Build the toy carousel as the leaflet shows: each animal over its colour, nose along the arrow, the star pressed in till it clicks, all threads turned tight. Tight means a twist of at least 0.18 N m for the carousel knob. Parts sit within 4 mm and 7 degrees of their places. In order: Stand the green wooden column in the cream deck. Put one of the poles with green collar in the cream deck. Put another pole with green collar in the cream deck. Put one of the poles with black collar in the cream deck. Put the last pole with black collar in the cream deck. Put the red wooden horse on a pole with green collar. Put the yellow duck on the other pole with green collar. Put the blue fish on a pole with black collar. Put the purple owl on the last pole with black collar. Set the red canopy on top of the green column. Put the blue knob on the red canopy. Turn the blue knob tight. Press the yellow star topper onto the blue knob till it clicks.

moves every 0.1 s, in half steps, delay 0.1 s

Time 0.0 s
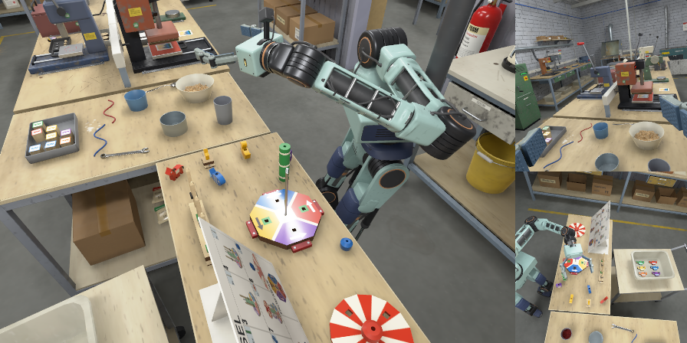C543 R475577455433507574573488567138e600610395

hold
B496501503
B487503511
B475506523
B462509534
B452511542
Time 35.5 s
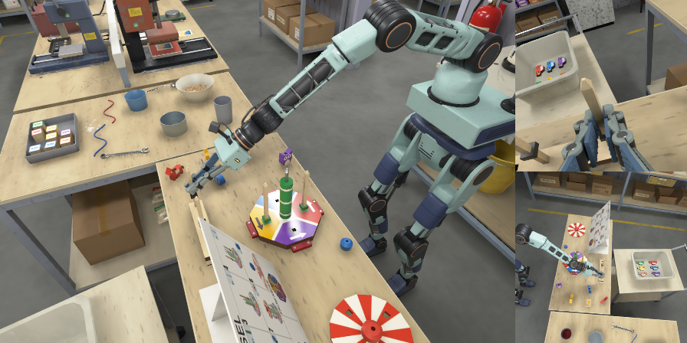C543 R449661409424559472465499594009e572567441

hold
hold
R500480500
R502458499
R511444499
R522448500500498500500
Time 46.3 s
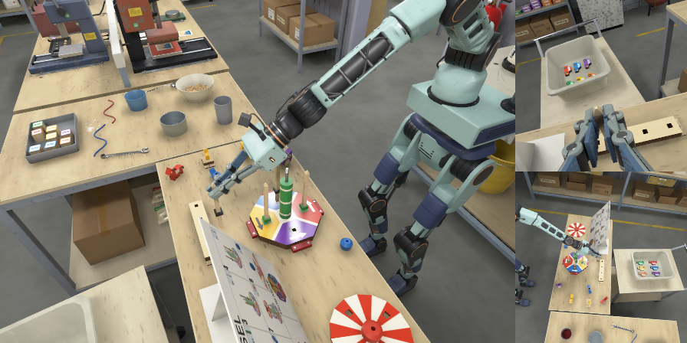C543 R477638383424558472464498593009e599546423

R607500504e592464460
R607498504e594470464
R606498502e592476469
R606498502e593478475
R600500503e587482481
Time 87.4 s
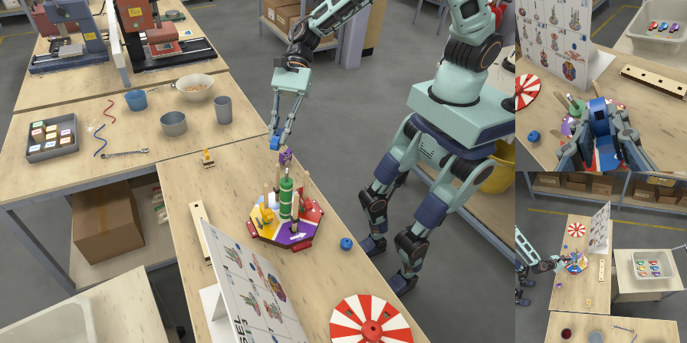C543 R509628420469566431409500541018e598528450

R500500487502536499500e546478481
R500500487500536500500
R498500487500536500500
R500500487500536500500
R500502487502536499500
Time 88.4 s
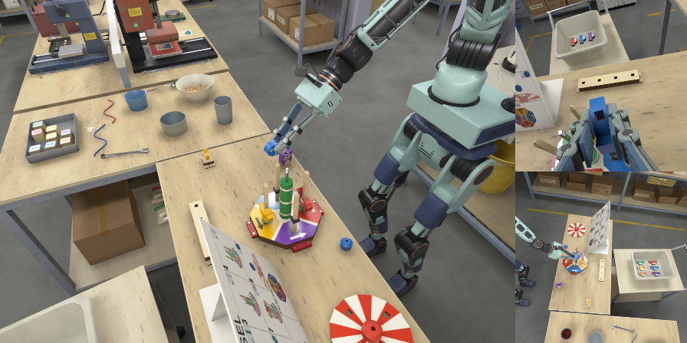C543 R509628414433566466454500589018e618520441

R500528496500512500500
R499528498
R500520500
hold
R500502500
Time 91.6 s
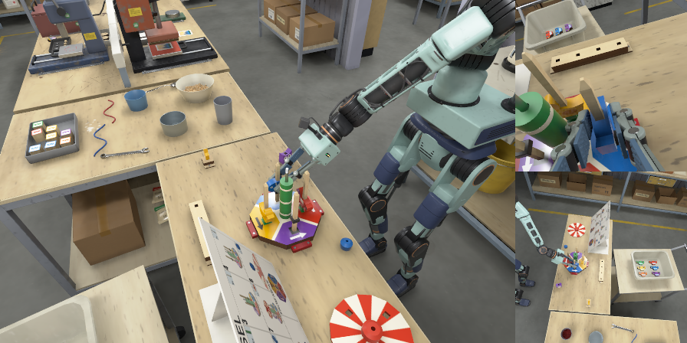C543 R509661412428565475465498594027e613549409

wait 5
R498500501
hold
hold
hold
R513484504
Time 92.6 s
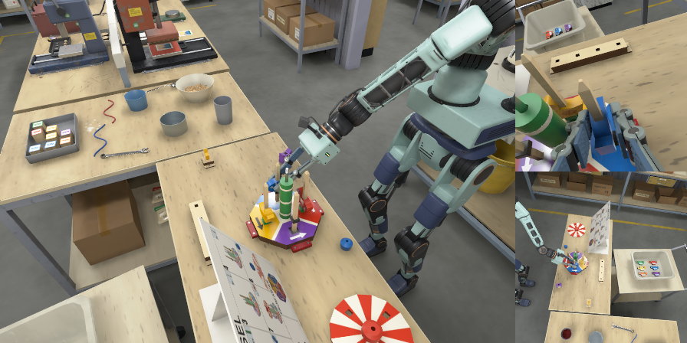C543 R509661412428565475465498594027e613549410

R530468512
R542454521500498500500
R542456535500496500504
R530482563500490500500
R516512588500482500508
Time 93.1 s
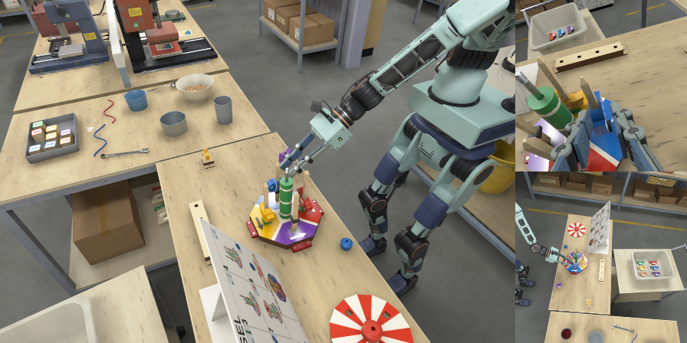C543 R518652418429564473463498593029e619539414

R508530597498480501500
R509536598498480501504
R511536597500480500500
R508536597499480498503
R508534592497482499500
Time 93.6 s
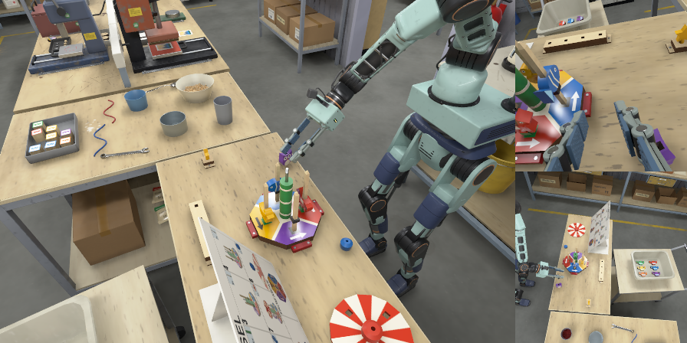C543 R521660445435564460446498584041e598546423

R507530581498484501500
R507524563500488500500
R505516545500492500503
R503510528500494500500
R501508520
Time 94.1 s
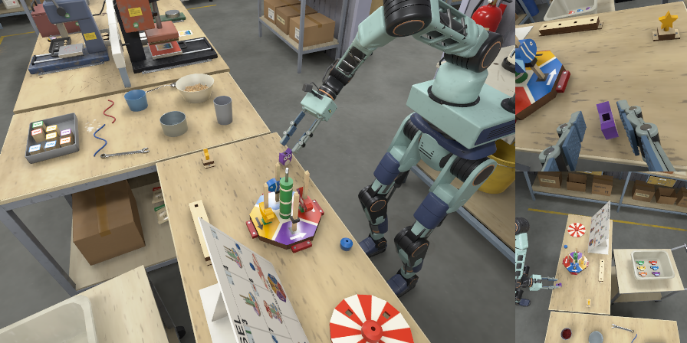C543 R523667463441564451436499577045e578558438

hold
hold
hold
hold
hold
R494518492500498500500
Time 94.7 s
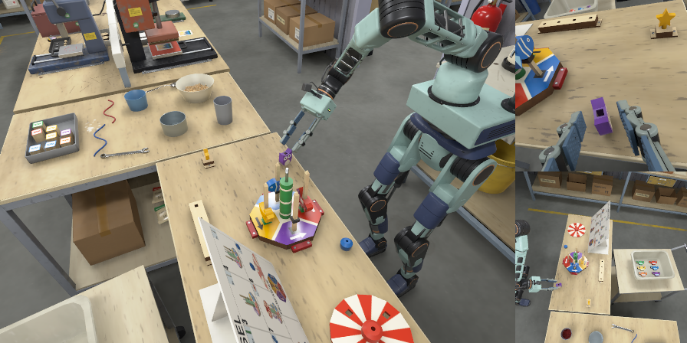C543 R523667464441564451436499577045e577559439

R486536485
R483544484
R486538485502500499462
R490526489
R494516492
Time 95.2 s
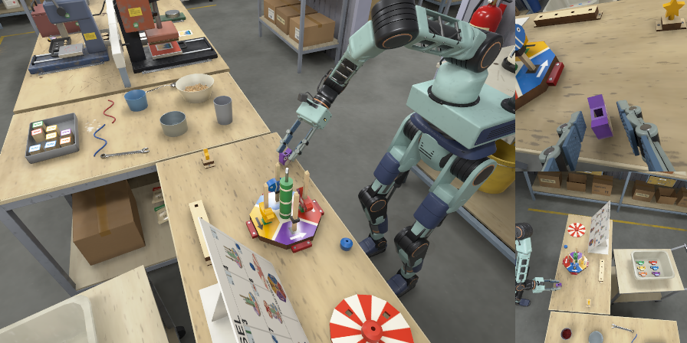C543 R520676460442564451435499576043e574566438

R496510497
hold
hold
hold
hold
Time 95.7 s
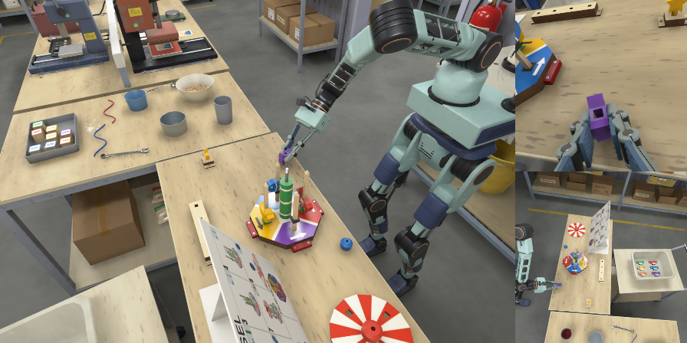C543 R519678460441564451435499576018e574567437

R502476499
R503450496
R509428478500502500500
R518420455500506500500
R524418441500508500500
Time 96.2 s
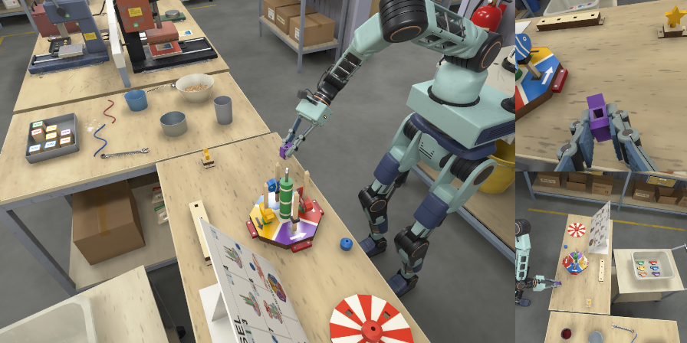C543 R520669458441565451436499577018e579558436

R529420434500508500500e600412463
R529420429500508500500
R528420427498508501500
R525424425498510501500
R518430421500510500500
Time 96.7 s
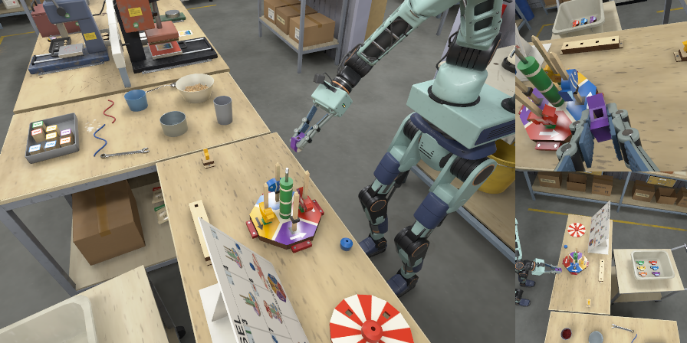C543 R527646440437564457442499582018e608533428

R510438414500510500500
R502444407500512500500
R492454401500512500500
R484466398500514500500
R475478398500514500500
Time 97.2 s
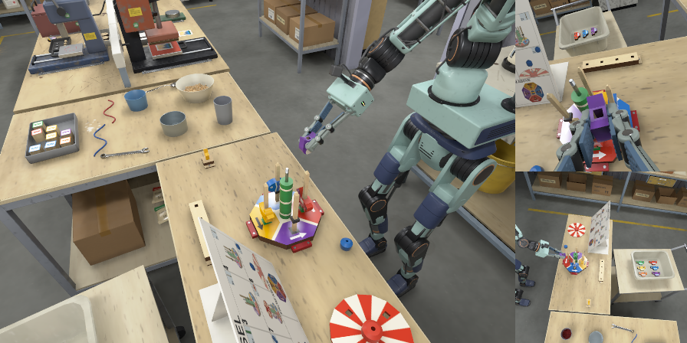C543 R529629413432564465453499588018e637520432

R469488395499512503500
R467496403499512503500
R467502413500512500500
R475516441500508500500
R486530471
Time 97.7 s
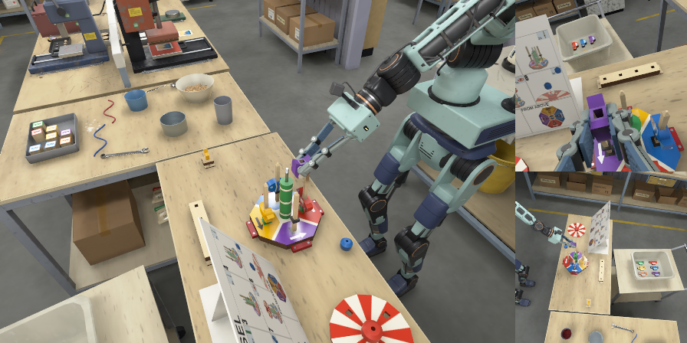C543 R521627389428564473463498593018e638526422

R495528489498500501500
R498518496
R500510500
hold
hold
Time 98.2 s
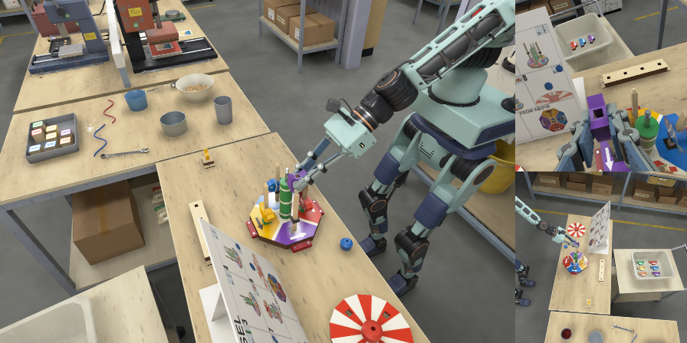C543 R519632385428564473464499593018e637532415

hold
hold
R500512500
R500524500
R500536500
R501544502
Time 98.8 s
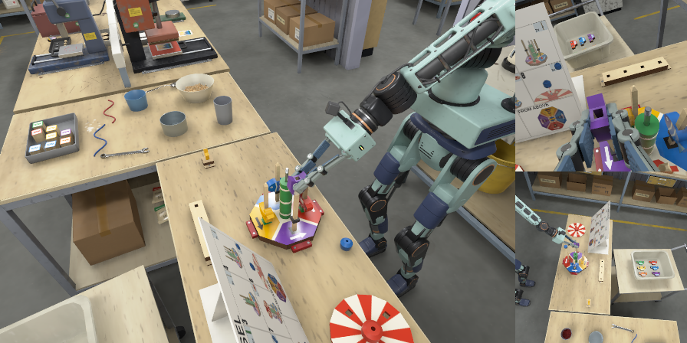C543 R519636385428564473464499593018e636535412

R501552502
R500556500
R500558500
R500558500
R500550500
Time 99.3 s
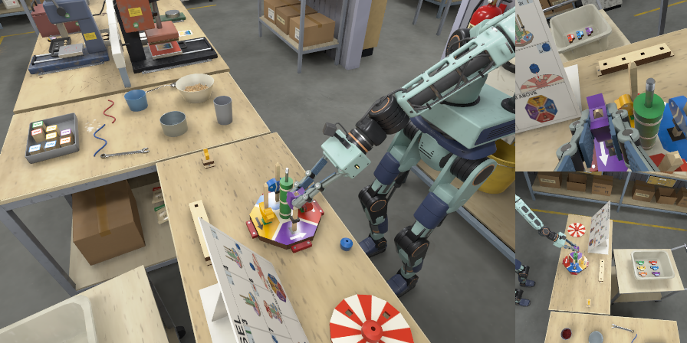C543 R520649385428564473464499593018e636546403

R500542500
R503528501
R501518502
R500508500
R500504500
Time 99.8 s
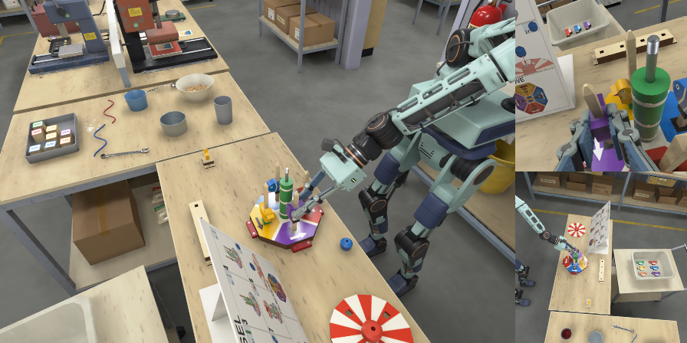C543 R519659385428563473464499593018e635555397

hold
hold
R501504502500500500510
R501504502500500500509
hold
hold
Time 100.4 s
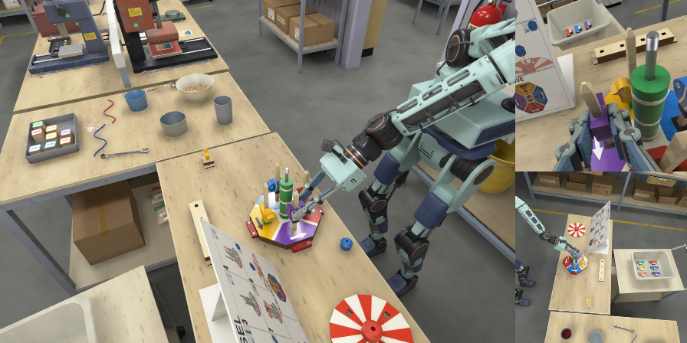C543 R520659385428563473464499593027e635556397

hold
hold
R513484504
R530466510
R543450510
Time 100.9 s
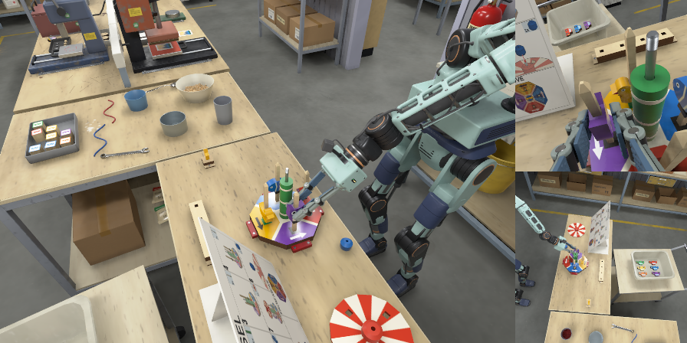C543 R522657385428563473464499593027e638552399

R547446501500496500504
R546460463501486502500
R544480428501478502509
R543502409501476502500
R543518407500476500508
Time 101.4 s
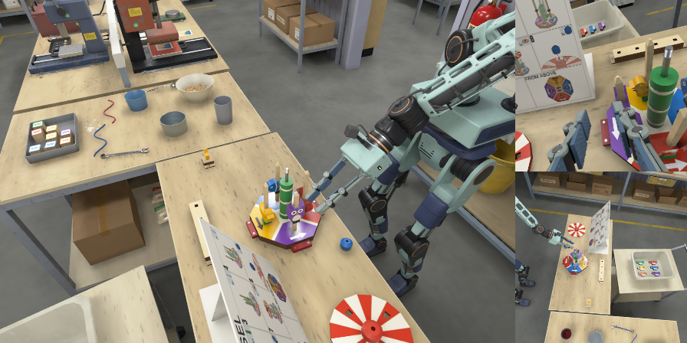C543 R533647379430563466456499590037e647544403

R543530409498476501500
R544536410498474501509
R544538410498474501500
R541536412498476501510
R543538411498476501500
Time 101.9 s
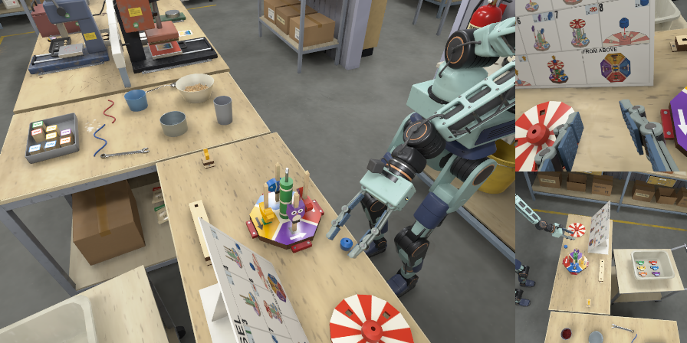C543 R546656351440562449435498576054e652554397

R542538414498476501508
R542536418498476501500
R535530428498480501503
R528524444498484501500
R519518461498488501500
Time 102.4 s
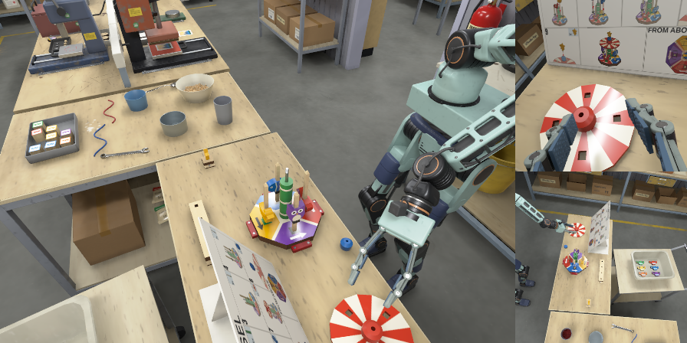C543 R556665331450561439422498562069e652562393

R511510477500492500500
R506504486500496500500
R504502491
hold
hold
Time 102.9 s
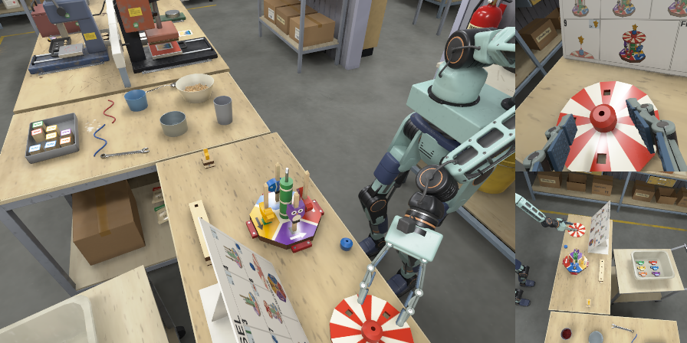C543 R559668325454561435418498557069e652566391

hold
hold
R494518492
R487536482500498500500
R484544477
R486536480498500501460
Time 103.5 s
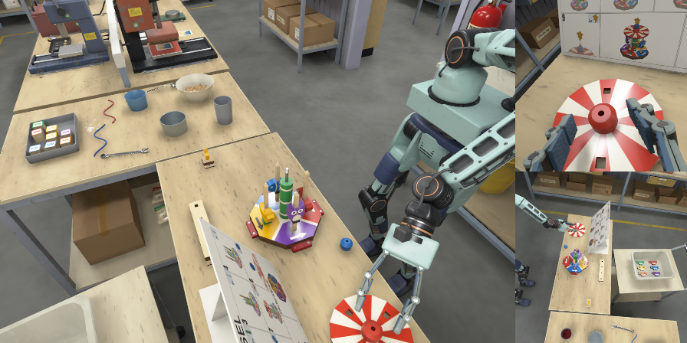C543 R557674321455561435417498556069e649572389

R491524487498500501460
R495516491500500500461
hold
hold
hold
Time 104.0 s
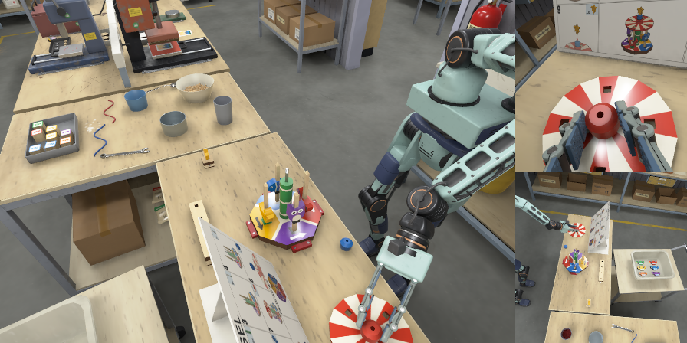C543 R555678319454561435417498556040e648576388

hold
hold
R498478501
R496452506
R489430523500502500500
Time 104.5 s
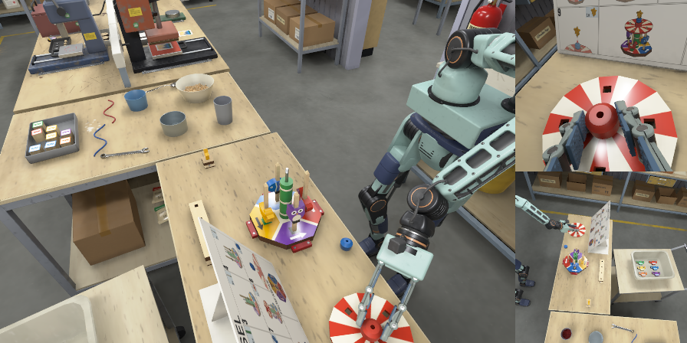C543 R555675320454560435417498556040e648575388

R477424547500506500500
R467424564500508500500e487424531
R465430572500508500500e486428534
R462432575500510500500e485432537
R461432578500510500500
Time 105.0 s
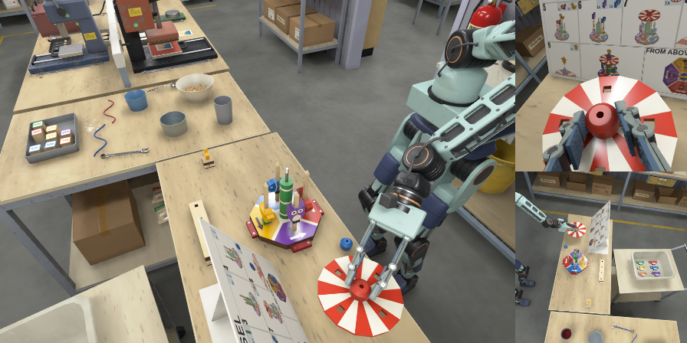C543 R548656335450561438421498561040e646556395

R460432576500510500500
R460432576500510500500
R460432576500510500500
R462432575500510500500
R460434581500510500500
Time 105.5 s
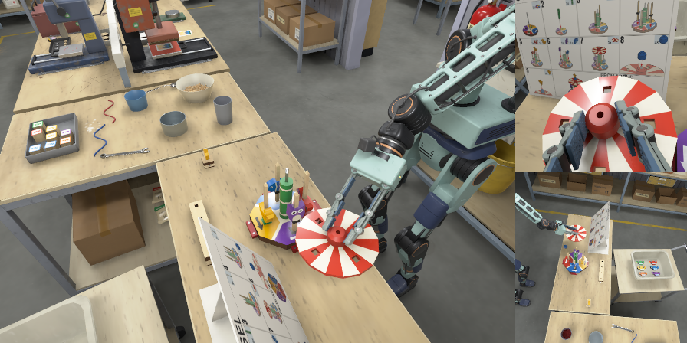C543 R537637355445561443427499569040e641539408

R461442582500510500500
R457450584500510500500
R456456585500510500500
R454464591500512500500
R453472593501512502500
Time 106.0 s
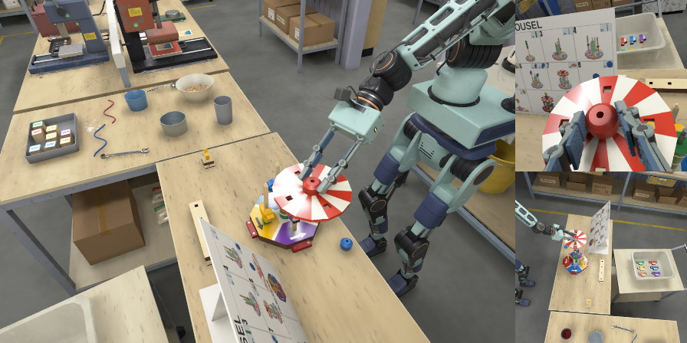C543 R526623379440561448434499575040e636526423

R456482590501512502500
R459496579500512500500e477500507
R472512555
R485528528500504500500
R494528510
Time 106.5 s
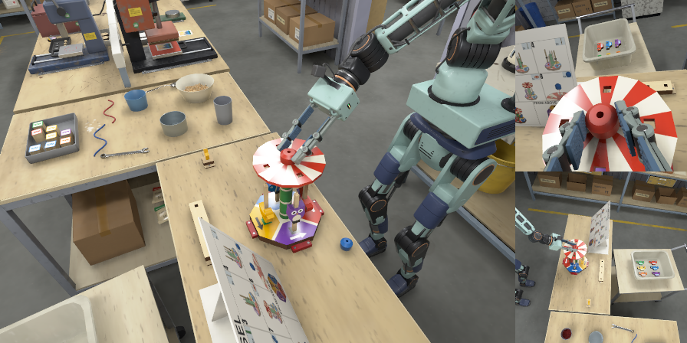C543 R516622399436561454441499581040e630523428

R499518503
R500508500
hold
R502500499
hold
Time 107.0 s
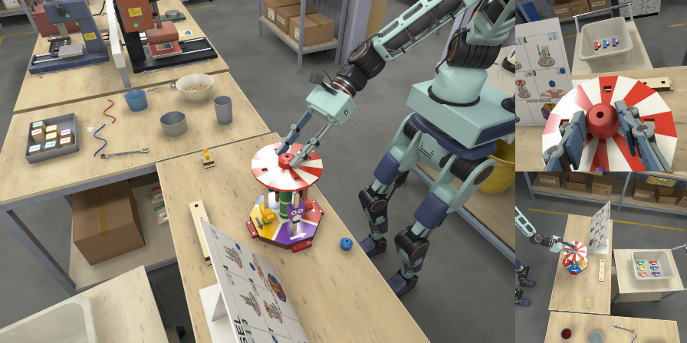C543 R515626399435561454442499581040e628526424

hold
hold
R500504500
R500508500
R500508500
R500506500
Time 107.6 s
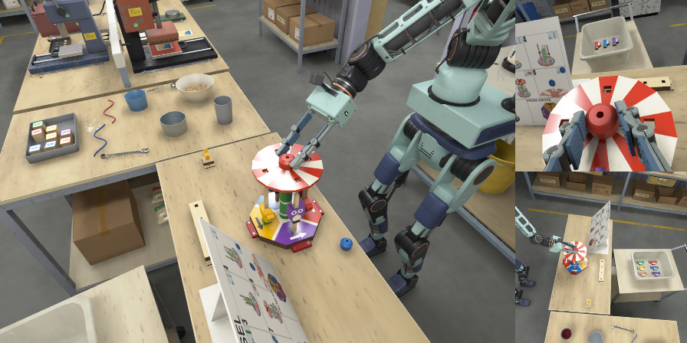C543 R515627399435561454442499581040e627527423

R500508500
R500512500
R500514500
R500514500
R500512500
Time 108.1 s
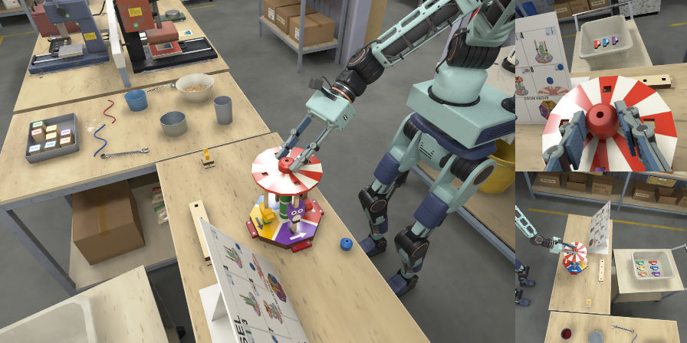C543 R515629399435561454442499581040e626529422

R500510500
R500508500
hold
hold
R503504501
R504502500
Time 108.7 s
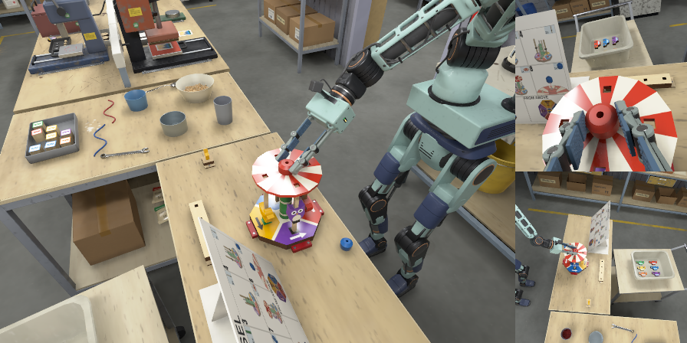C543 R515631399435560454442499581040e626530420

hold
hold
R500502500
R500504500
hold
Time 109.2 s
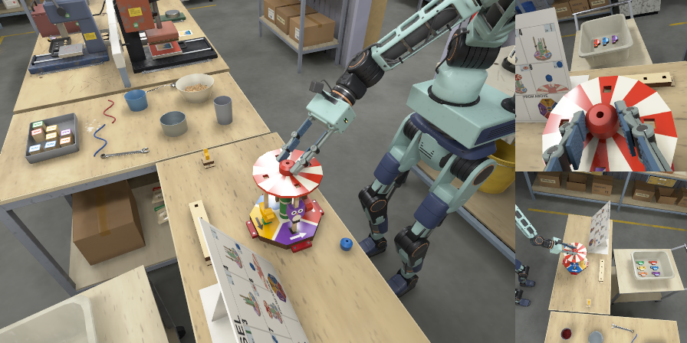C543 R516631399435561454442498581040e626530420

hold
hold
R500510500
R500522500
R500528500
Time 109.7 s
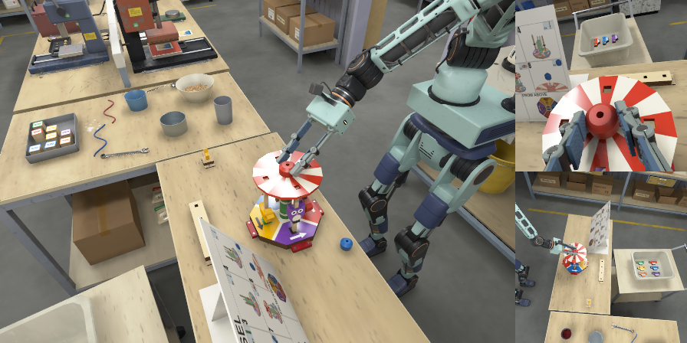C543 R516634399435561454441499581040e625532418

R499526503
R498520501
R500514500
R502506499
hold
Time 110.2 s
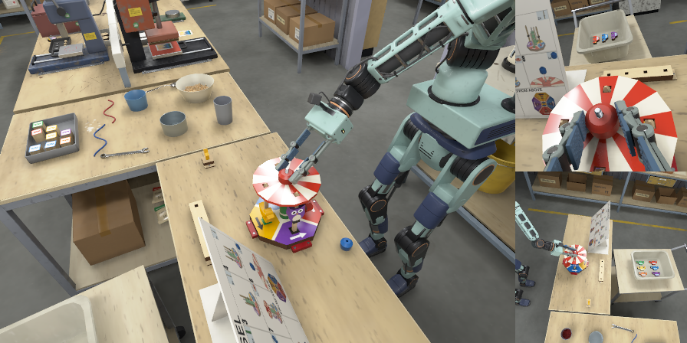C543 R515639399435561454442499581040e623536415

hold
hold
R500504500500500500518
hold
hold
hold
